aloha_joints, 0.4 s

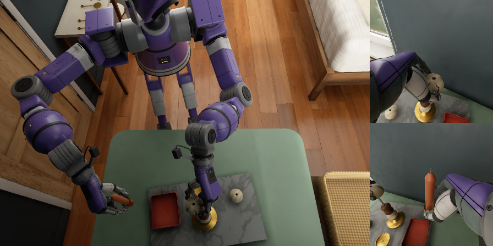R joints 119 59 -91 91 -93 44 -124, 630 -208 1076, 9 56 -82, 99 -16 -1, 12, tips 15 28 124, 16 65 125, 7 45 62, -11 43 56. L joints 86 10 -40 85 20 -82 82, 681 1 1060, 28 -51 -81, -87 -49 0, 30, tips 15 -16 124, 15 -77 125, 6 -45 62, -10 -43 55. Torso joints 436. Base. Camera 813 16 1828, -48 1 -88, 19 98 -9
[1.497, 0.183, -0.704, 1.476, 0.355, -1.439, 1.433, 0.31, 0.015, -0.016, 0.124, 0.015, -0.077, 0.125, 0.006, -0.045, 0.062, -0.010, -0.043, 0.055, 2.085, 1.023, -1.580, 1.593, -1.619, 0.772, -2.165, 0.12, 0.015, 0.028, 0.124, 0.016, 0.065, 0.125, 0.007, 0.045, 0.062, -0.011, 0.043, 0.056, 0.436, 0.000, 0.000, 0.000]

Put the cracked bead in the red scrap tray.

[1.368, 0.118, -0.783, 1.463, 0.276, -1.308, 1.446, 0.15, 0.016, -0.034, 0.121, 0.017, -0.059, 0.122, 0.006, -0.045, 0.062, -0.010, -0.043, 0.055, 2.085, 1.024, -1.579, 1.593, -1.619, 0.773, -2.165, 0.00, 0.018, 0.051, 0.116, 0.019, 0.042, 0.117, 0.007, 0.045, 0.062, -0.011, 0.043, 0.056, 0.436, 0.000, 0.000, 0.000]
